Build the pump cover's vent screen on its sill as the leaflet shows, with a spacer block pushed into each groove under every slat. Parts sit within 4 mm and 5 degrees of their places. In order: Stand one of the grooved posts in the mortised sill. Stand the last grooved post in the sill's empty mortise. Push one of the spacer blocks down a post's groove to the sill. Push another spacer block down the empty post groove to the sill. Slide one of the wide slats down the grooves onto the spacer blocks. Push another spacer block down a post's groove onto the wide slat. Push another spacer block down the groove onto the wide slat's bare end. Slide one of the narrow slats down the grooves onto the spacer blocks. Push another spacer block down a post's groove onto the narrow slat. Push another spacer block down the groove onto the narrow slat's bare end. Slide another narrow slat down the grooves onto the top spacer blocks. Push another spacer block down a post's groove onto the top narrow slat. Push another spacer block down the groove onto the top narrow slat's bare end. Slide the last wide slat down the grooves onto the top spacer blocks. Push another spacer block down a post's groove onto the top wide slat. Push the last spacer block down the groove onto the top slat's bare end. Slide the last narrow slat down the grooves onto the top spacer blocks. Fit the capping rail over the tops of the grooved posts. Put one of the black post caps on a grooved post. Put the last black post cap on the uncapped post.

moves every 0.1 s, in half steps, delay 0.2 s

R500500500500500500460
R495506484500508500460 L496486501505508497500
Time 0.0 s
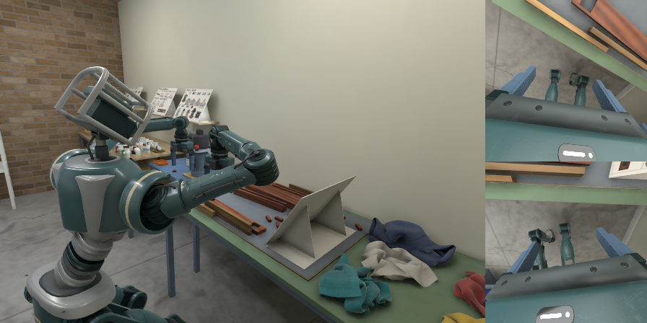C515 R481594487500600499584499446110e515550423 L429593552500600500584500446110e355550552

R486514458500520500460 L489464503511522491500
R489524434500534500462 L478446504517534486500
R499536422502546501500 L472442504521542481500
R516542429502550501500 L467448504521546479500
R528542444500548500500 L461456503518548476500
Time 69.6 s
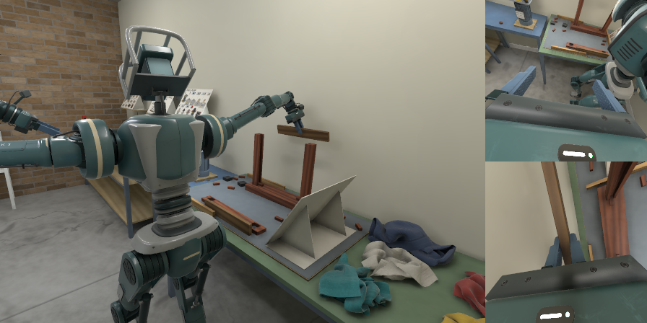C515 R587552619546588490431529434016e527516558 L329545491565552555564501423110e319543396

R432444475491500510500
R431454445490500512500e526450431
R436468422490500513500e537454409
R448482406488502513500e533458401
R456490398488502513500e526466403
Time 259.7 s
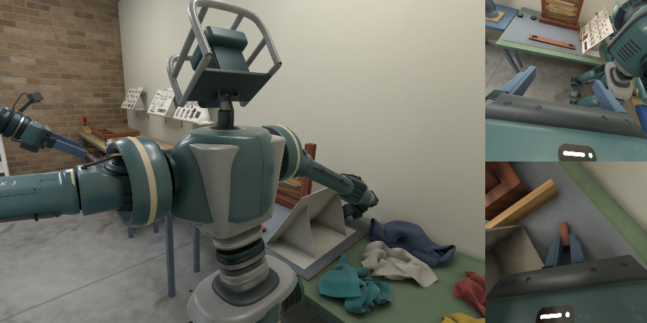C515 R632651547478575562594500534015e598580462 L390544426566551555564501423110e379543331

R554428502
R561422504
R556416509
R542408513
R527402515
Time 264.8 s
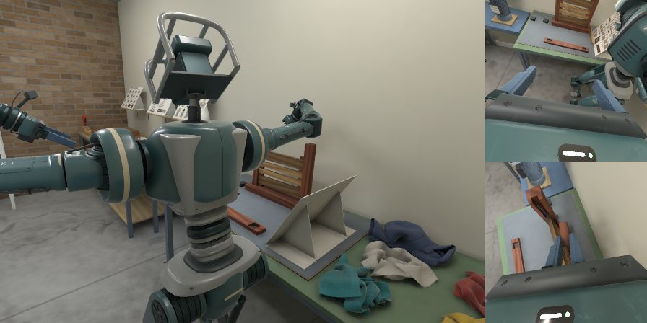C515 R558557617462576554581499559015e571532515 L366544452566551555564501423110e355543357

R445516514502490501500
R464512510502494501500
R482506505
hold
R500498500
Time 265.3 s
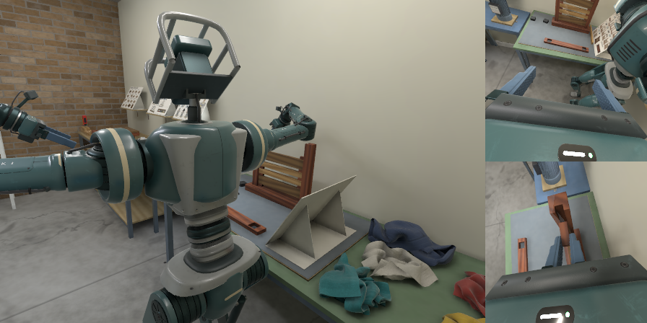C515 R542563622456575549573499568015e567536522 L366544452566551555564501423110e355543357

hold
hold
R500500500
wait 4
R503500499
hold
hold
hold
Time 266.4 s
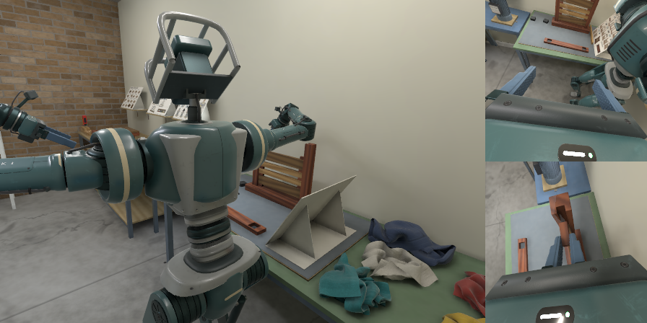C515 R541563622456575549573499568015e567536522 L366544452566551555564501423110e355543357

R495518503498508499500
R490540505498518499500
R487552507498522499500
R490552505500524500500
R490550505500524500500e505494491
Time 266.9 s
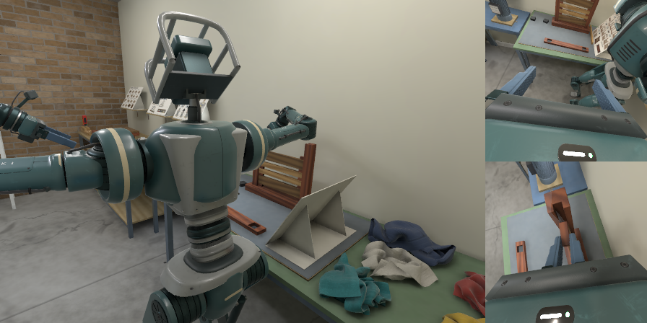C515 R540568623460576552579499561015e568535521 L366544452566551555564501423110e355543357

R490546505500520500500e501498498
R489534509500512500500e498510508
R488522511e494512513
R489508509
R491506501
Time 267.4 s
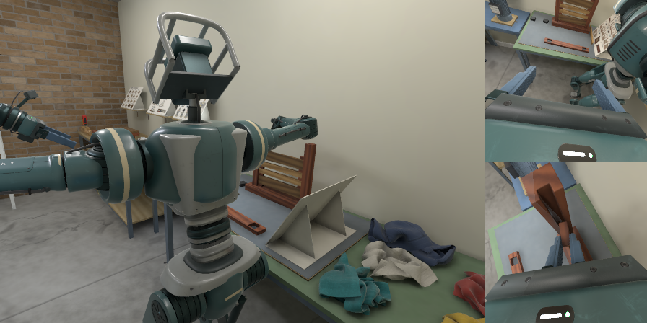C515 R537579624470576558588499548015e568535519 L366543452566551555564501423110e355543357

R494500498500496500500
R496502499500490500500
R498502506500478500500
R500502513500470500500
R499504516500470500500
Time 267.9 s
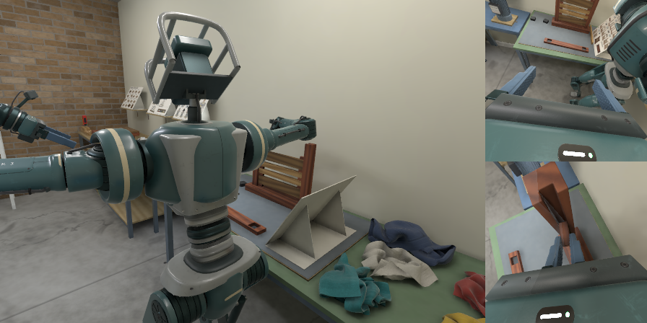C515 R535581626467576556585499552015e567536521 L366544452566551555564501423110e355543357

R499506516501476498500
R499504510501486498500
hold
hold
hold
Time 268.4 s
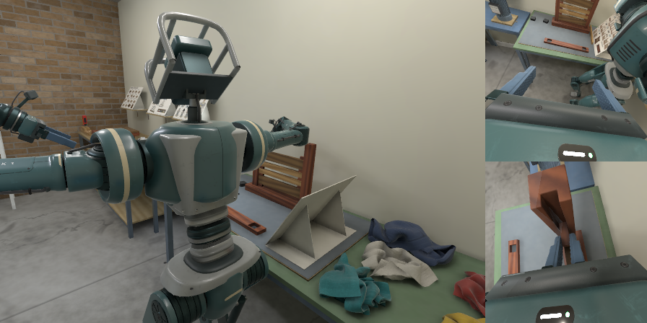C515 R535582629456576547572499569015e562544528 L366544452566551555564501423110e355543357

R500504500
R500508500500500500515
hold
hold
hold
R503496497
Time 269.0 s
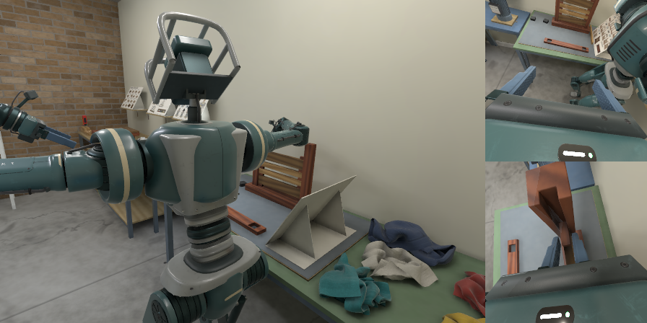C515 R535583629456576548572499569028e562544528 L366544452566551555564501423110e355543357

R512480487
R519462472500498500500
R507458452498482499500
R489468436498462499500
R476482430499452497500
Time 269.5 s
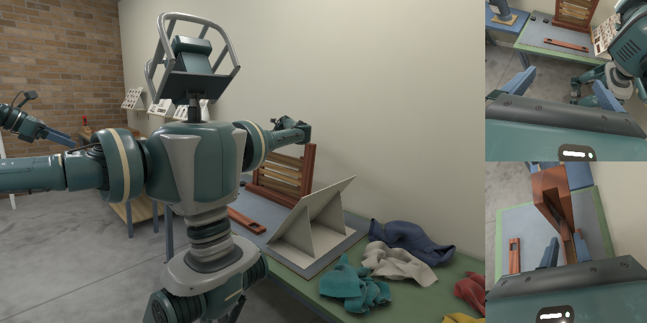C515 R537579626456576547572499569030e565541525 L366544452566551555564501423110e355543357

R475494427497446495500
R479498426497444495500
R483500428497442497500
R487502429497442495500
R490504432499444496500
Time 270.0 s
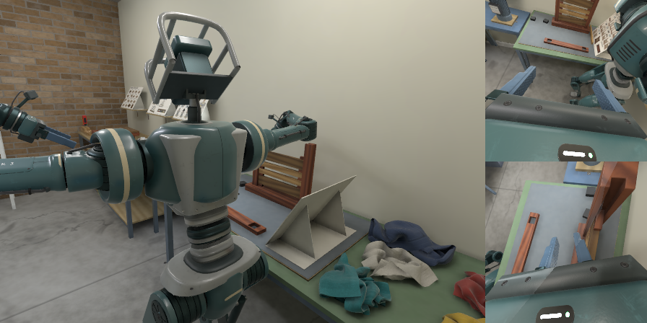C515 R533574607443579524537499593030e568536520 L366544452566551555564501423110e355543357

R492506432499444496500
R496506434499444496500
R499508437499444496500
R500512439499444496500
R501518442499444496500e499510504
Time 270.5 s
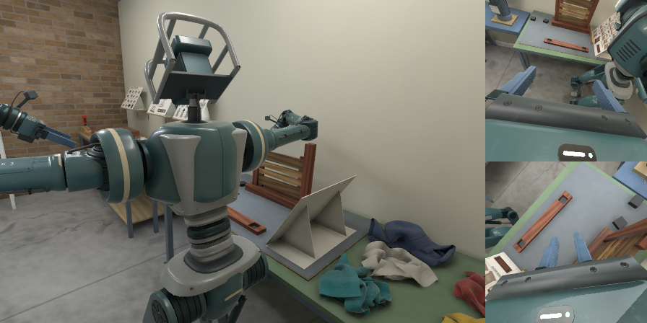C515 R530575591441581495490500600030e569536519 L366544452566551555564501423110e355543357

R505522445502444494500
R507526450503444497500
R509530450501444496500
R511534457501446496500
R512538462503446497500
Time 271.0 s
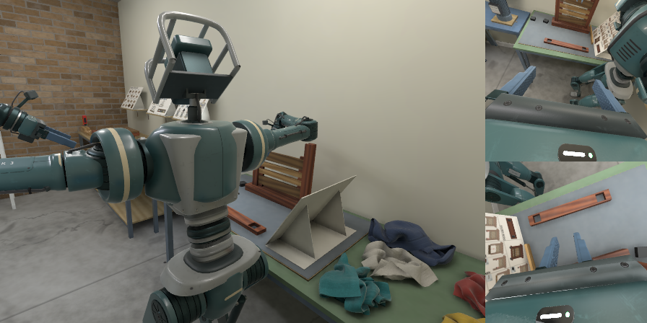C515 R531580574457583465437501578030e569537519 L366544452566551555564501423110e355543357

R515540467503444497500
R515540471503444497500
R516542476505446497500
R517544480504446499500
R517546484504446499500
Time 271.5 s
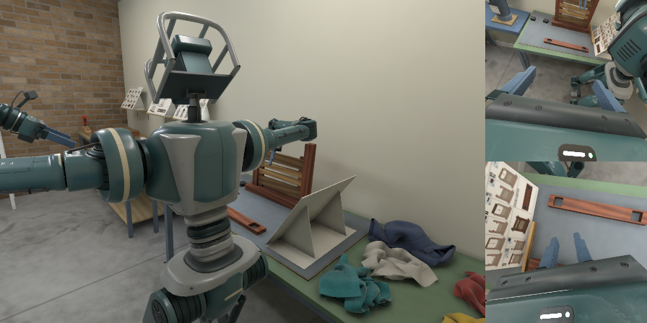C515 R535590564482585450407502536030e568537520 L366544452566551555564501423110e355543357

R519548487504444499500
R518546489504444499500
R518546491504444499500
R519546493504446501500
R521548494504446501500
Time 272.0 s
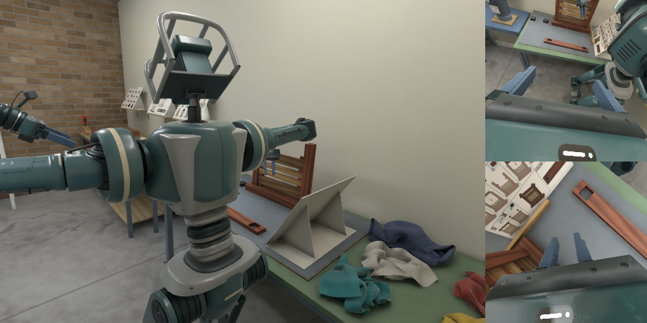C515 R539602559509587451401502485030e567537521 L366544452566551555564501423110e355543357

R523546494504444501500
R525544493503444503500e507496490
R530542491503446503500
R532538491503446503500
R537534489503446503500
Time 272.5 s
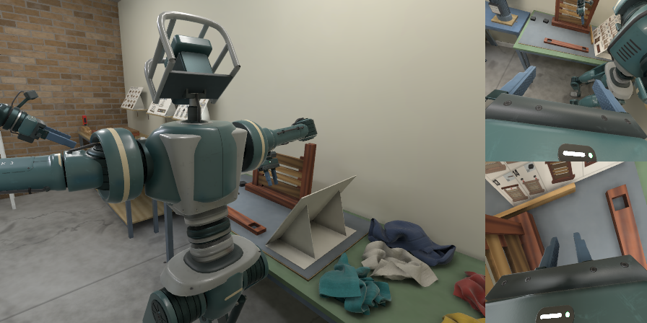C515 R545615557531588464422502437030e568537521 L366544452566551555564501423110e355543357

R540530487503446505500
R542526486501446504500
R545520485501444504500
R547514483501444504500
R550508482501446504500e511462459
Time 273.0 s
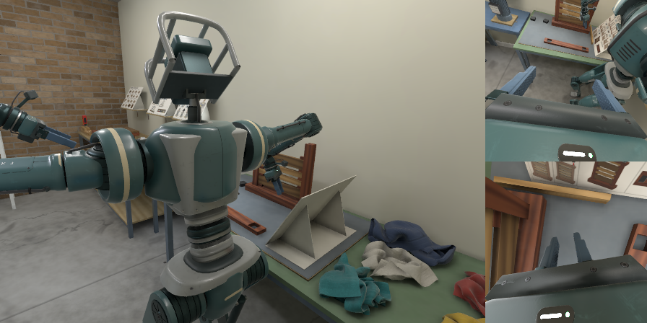C515 R556624554542590484463500407030e570530516 L366544452566551555564501423110e355543357

R552504483501446504500e510460453
R552500483501446504500e507456452
R554494481499446504500e502452453
R555490479498446506500e501454450
R557486478498444506500e496456451
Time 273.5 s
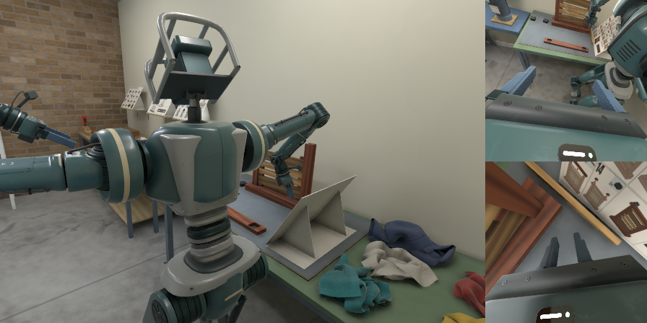C515 R569626549541591506515500401030e573519504 L366544452566551555564501423110e355543357

R557486478499446504500e492458458
R556498482497452503500e493474477
R550518486497462503500e496494499
R534550498499478502500e512530516
R519572506500492500500e522558524
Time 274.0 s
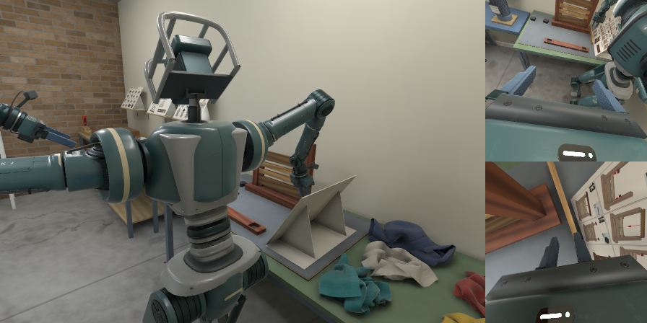C515 R584623543530593521560498420030e571509493 L366544452566551555564501423110e355543357

R508568509e520560523
R505548506e514546515
R503524503
hold
hold
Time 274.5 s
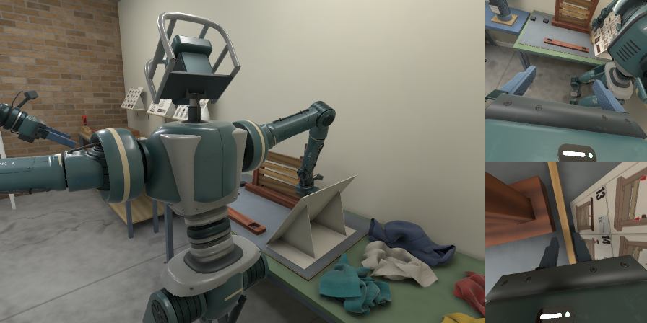C515 R590638544527594523568498427030e575520498 L366543452566551555564501423110e355543357

R500500500
hold
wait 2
R501516503
R503532505
R503538505
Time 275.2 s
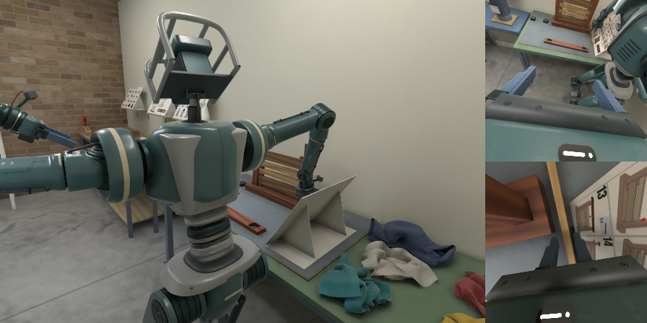C515 R590639544527594523568498426030e576521498 L366544452566551555564501423110e355543357

R503530503
R502516501
hold
hold
R500500500500500500470
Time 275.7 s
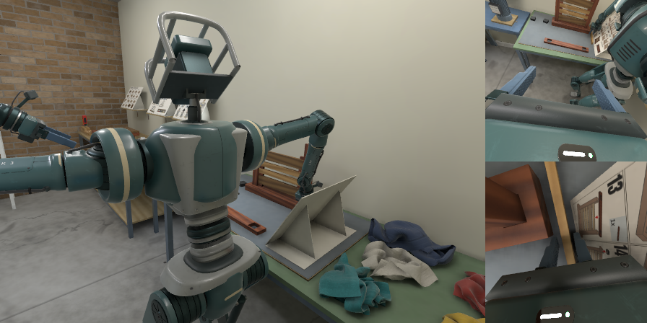C515 R591647545527594523568498426030e576527502 L366544452566551555564501423110e355543357

hold
hold
hold
hold
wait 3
R500474500500502500500
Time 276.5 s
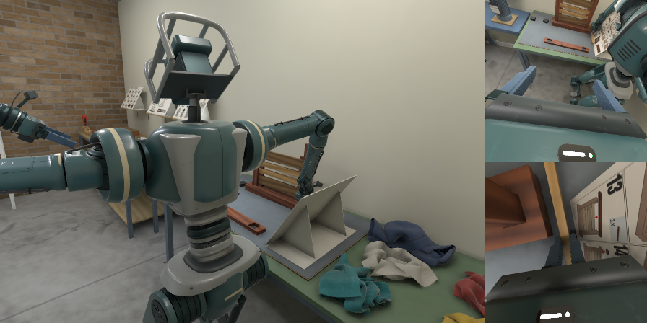C515 R591647545527594523568498426016e577527502 L366544452566551555564501423110e355543357

R498446499500506500500
R489424496500516500500
R476412497500530500500
R466404502500540500500e483442466
R462402509500546500500e485452466
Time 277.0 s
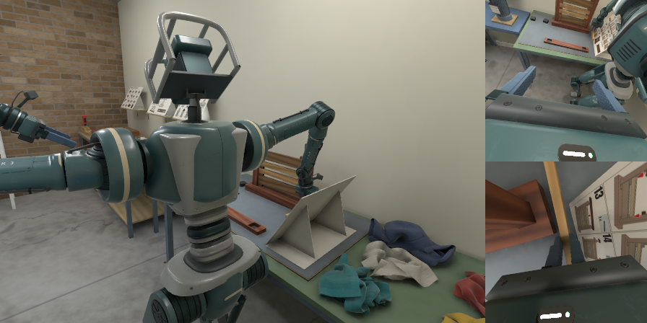C515 R590637545528594521563498423016e575519499 L366544452566551555564501423110e355543357

R459402517500550500500
R458406520500552500500
R459410525500554500500
R461412525500554500500
R460412527500556500500
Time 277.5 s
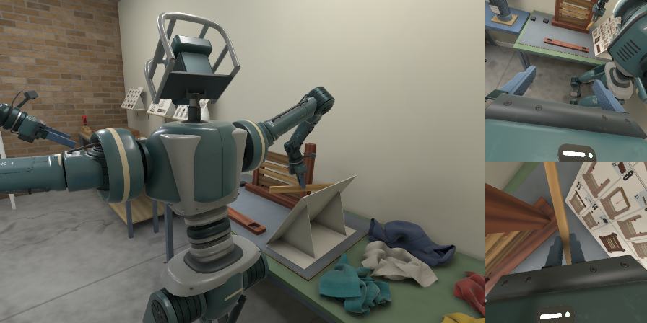C515 R578608548536593506519499402016e570506492 L366544452566551555564501423110e355543357

R460412527500554500500
R461412530500554500500
R461410532500554500500
R463408537500552500500
R469410540500550500500
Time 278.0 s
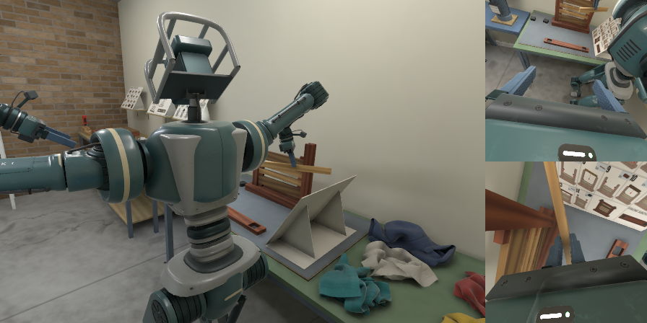C515 R567584556534593488468500405016e566502496 L366544452566551555564501423110e355543357

R485420548500546500500
R504434554500540500500
R519460546502530501500
R528484532502518501500
R521498515501508498500
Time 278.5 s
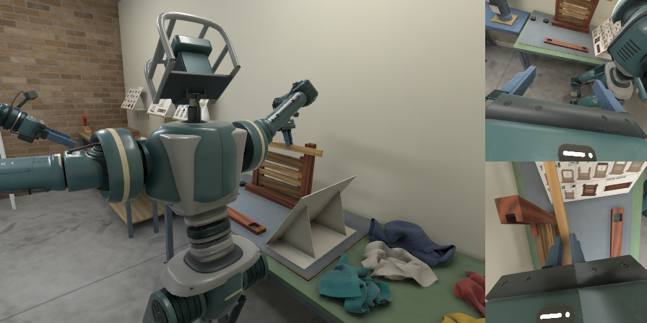C515 R563563568526593475431500428016e559500507 L366544452566551555564501423110e355543357

hold
hold
R500498500
hold
R500490500e502494501 L500490500e500490500
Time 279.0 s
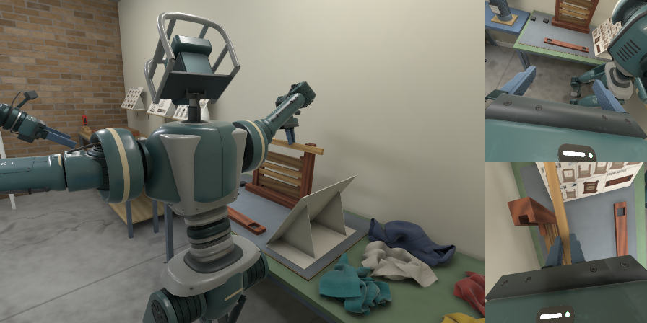C515 R566562571525593474427501432016e558502511 L366544452566551555564501423110e355543357

R500474500e502478501 L500476500e500474500
R500458500e500462500 L500460500e500462500
R500450500e498456499 L500450500e499458504
R500452500e498456499 L500452500e499458502
R500456500e500458500 L500458500e500460500
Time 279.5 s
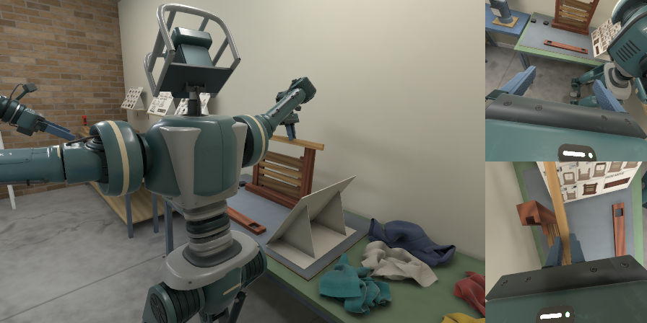C515 R566555571525593474427501432016e558497511 L366537452566551555564501423110e355538357

R500458500e500458500 L501460498e501460498
R500458500e500458500 L501460498e500458500
R500464500e502460501 L500464500e501458498
R500478500e502470501 L500478500e501468496
hold
